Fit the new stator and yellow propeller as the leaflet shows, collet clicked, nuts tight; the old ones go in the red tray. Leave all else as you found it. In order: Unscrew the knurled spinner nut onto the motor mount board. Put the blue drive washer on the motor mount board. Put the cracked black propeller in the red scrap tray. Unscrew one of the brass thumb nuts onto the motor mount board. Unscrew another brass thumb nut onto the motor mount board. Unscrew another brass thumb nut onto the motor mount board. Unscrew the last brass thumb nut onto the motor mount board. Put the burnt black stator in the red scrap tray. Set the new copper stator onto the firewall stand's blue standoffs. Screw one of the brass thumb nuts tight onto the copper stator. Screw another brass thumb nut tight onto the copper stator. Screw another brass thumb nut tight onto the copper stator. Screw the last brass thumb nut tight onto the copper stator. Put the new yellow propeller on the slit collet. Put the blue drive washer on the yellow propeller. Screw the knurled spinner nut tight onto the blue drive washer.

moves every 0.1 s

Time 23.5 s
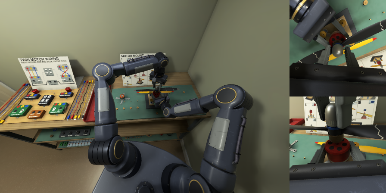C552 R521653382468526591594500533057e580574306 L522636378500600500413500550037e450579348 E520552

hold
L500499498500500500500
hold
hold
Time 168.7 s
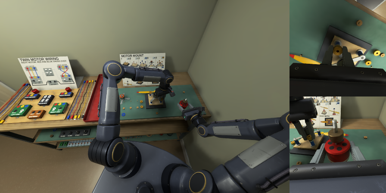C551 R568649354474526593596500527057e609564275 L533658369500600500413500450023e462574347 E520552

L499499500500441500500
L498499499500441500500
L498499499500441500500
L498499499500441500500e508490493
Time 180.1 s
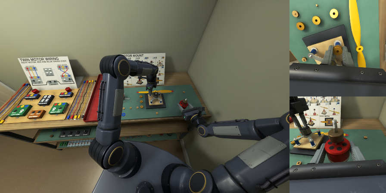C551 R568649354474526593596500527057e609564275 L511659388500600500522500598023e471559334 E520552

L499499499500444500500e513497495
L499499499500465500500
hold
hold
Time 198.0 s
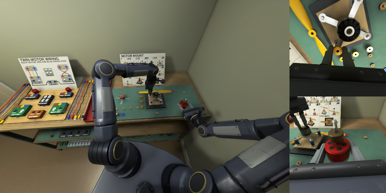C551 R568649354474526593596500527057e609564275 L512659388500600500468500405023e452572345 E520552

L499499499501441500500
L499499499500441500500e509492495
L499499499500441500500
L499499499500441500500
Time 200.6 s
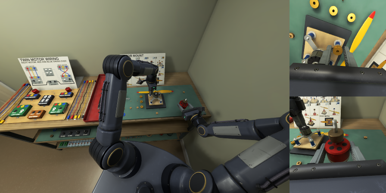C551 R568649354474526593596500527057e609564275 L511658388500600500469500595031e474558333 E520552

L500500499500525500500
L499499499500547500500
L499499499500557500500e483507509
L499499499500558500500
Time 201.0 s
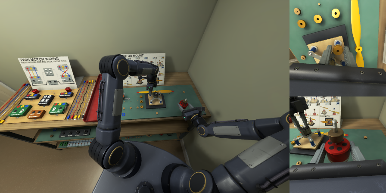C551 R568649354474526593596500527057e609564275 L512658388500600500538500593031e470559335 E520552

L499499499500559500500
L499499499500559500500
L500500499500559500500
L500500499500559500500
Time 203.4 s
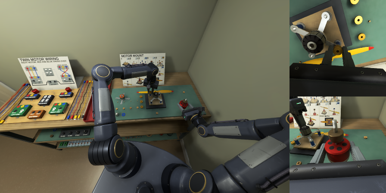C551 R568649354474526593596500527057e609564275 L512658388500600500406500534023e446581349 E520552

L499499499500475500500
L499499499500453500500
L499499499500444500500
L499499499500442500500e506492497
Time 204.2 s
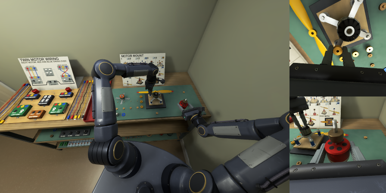C551 R568649354474526593596500527057e609564275 L512659388500600500468500405023e451572345 E520552

L499499499500442500500
L499499499500441500500
L499499499500441500500
L499499499500441500500e510493495
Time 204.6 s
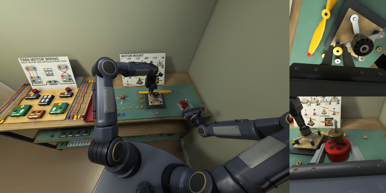C551 R568649354474526593596500527057e609564275 L512658388500600500555500416023e455568343 E520552

L499499499500440500500
L499499499500442500500
L499499498500442500500
L499499498500441500500e511494496
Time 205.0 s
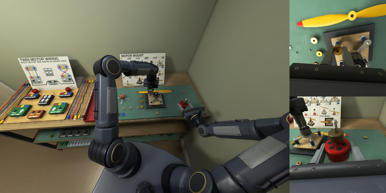C551 R568648354474526593596500527057e609563275 L512658388500600500600500490023e460564340 E520552

L499499498500442500500
L499499498500441500500
L499499498500441500500
L500499499500441500500
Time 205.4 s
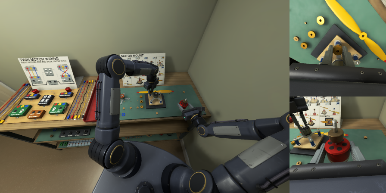C551 R568649354474526593596500527057e609564275 L511658388500600500570500571023e465561337 E520552

L500499499500441500500
L499499499500441500500e512497495
L499499499500441499500
L499499499500445499500
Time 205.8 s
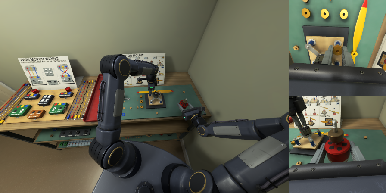C551 R568648354474526593596500527057e609563275 L511658388500600500488500599023e471558334 E520552

L500498499500467500500
L500497499500489501500
L499497499
hold
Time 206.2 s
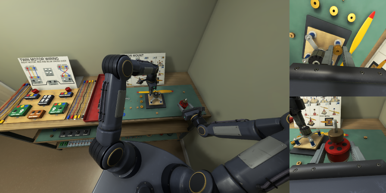C551 R568648354474526593596500527057e609563275 L511657388500600500469500595023e474557333 E520552

hold
hold
L499493499500507500500
L499487498500516500500
L497482494500527499500
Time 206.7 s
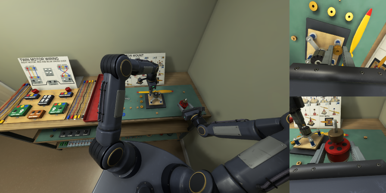C551 R568648354474526593596500527057e609563275 L511655388500600500480500598023e472557332 E520552

L495481488500537499500
L491484481500544500500
L489489476500549500500e476490492
L488495473500551500500e475492493
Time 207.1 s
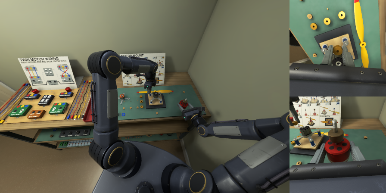C551 R568648354474526593596500527057e609564275 L508648380500600500544500590023e463552328 E520552

L487499472500552500500e477493492
L487502470500554500500e478494492
L487504471500553500500e480496493
L487506471500554500500e481497494
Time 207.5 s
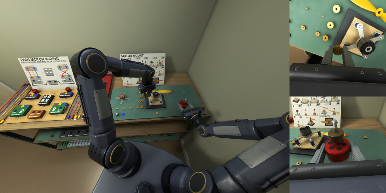C551 R568649354474526593596500527057e609564275 L503649370500600500592500540023e453549324 E520552

L488509471500555501500e482499495
L489513473500554501500
L489516476499554500500
L490520478499555500500
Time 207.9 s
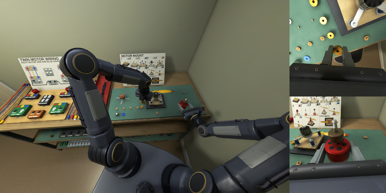C551 R568649354474526593596500527057e609564275 L498655357500600500586500449023e445549322 E520552

L492522481500553500500
L494524485500551500500
L495524489500546500500
L497521493500534500500
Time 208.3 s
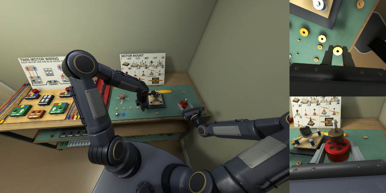C551 R568649354474526593596500527057e609564275 L495666350500600500527500404023e443553327 E520552

L498517496500521500500
L499517497500510500500
L499519498e504512513
L499516499e504511512
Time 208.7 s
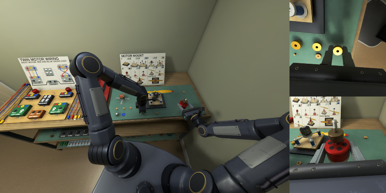C551 R568649354474526593596500527057e609564275 L495674349500600500507500400023e444558333 E520552

L499511499
L500505499
hold
hold
L500501499500500500511
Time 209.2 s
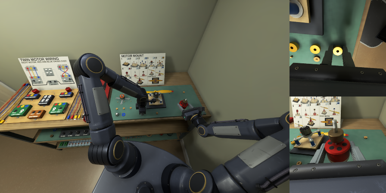C551 R568649354474526593596500527057e609564275 L494677349500600500507500400023e445559334 E520552

hold
hold
hold
L499492499500500500528
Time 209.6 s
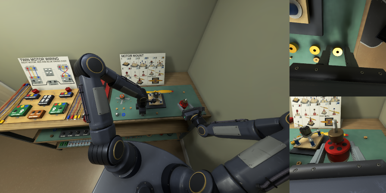C551 R568649354474526593596500527057e609564275 L495678349500600500507500400034e445560335 E520552

L499480499
L502467502
L507457507
L514454514
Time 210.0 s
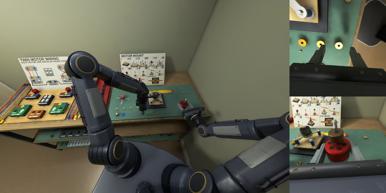C551 R568649354474526593596500527057e609564275 L495667350500600500507500400062e442554328 E520552

L520460520
L527468528
L533477535
L535485537
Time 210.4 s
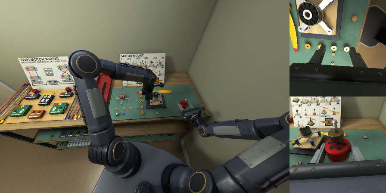C551 R568649354474526593596500527057e609564275 L507650363500600499507499400062e447554330 E520552

L537491538e527523526
L531496533
L522499524
L513499513
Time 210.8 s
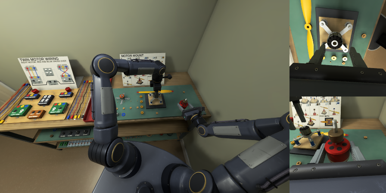C552 R568649354474526593596500527057e609563275 L521647377499600499507499400062e457563339 E520552

L505500505
hold
hold
hold
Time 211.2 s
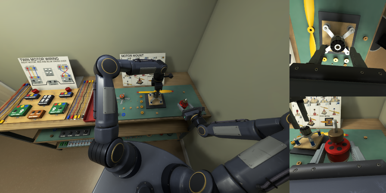C551 R568648354474526593596500527057e609563275 L522648379500600500507500400062e459564340 E520552

L499507499
L499515498
L499517499
L499515499
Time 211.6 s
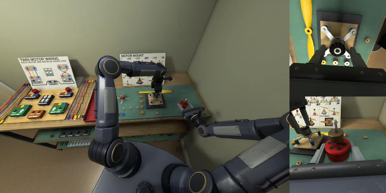C551 R568649354474526593596500527057e609564275 L522653378499600499507500400062e460565341 E520552

L499509499
hold
hold
L500499499500500499460
L500499499500500499460
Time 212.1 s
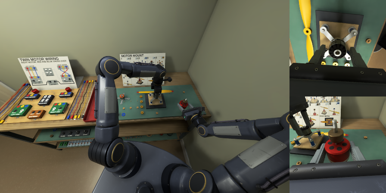C551 R568649354474526593596500527057e609563275 L522655378500600500507500400062e460566342 E520552

L499499499501500500460
L499499499501500500460
L500499499500500500460
L500500499500500500490
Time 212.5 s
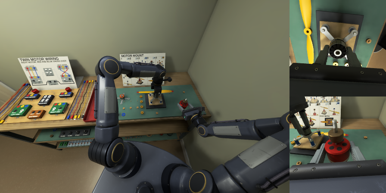C551 R568649354474526593596500527057e609564275 L522655379500600500507500400044e460566341 E520552

L500500499500500500490
L499500499500500500490
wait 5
L498491498
L495483497
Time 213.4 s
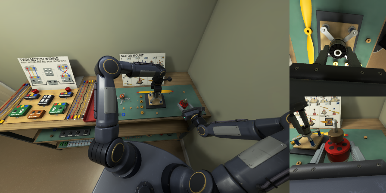C552 R568649354474526593596500527057e609563274 L522653378500600500507500400044e459565341 E520552

L484483494
L470490491
L456495488
L447497484
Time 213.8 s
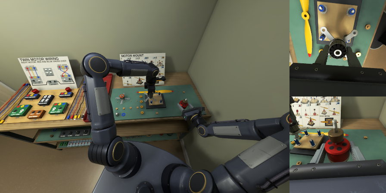C551 R568648354474526593596500527057e609563274 L507650374500600500507500400044e450559335 E520552

L442498482e460484475
L441498482
L441498483
L441498482500499500500
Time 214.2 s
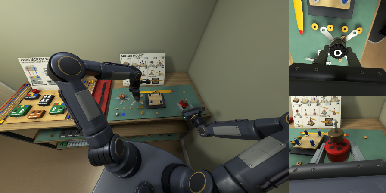C551 R568649354474526593596500527057e609564275 L484650368500600500507500400044e434552322 E520552

L442498482
L442499483
L442499483499499501500
L441499482
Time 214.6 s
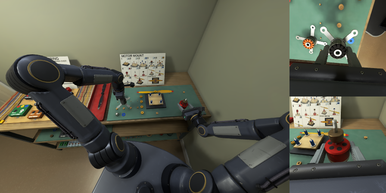C551 R568649354474526593596500527057e609564275 L455650360500600500509500400044e426545306 E520552

L442498482
L443498483
L442498482
L442499482
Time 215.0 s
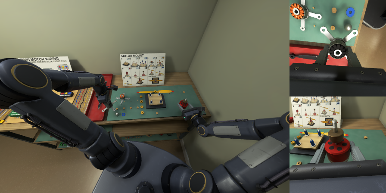C551 R568649354474526593596500527057e609564275 L430650352500600500509500400044e426541294 E520552

L442501482
L445506484500499500500
L456515487
L467523490
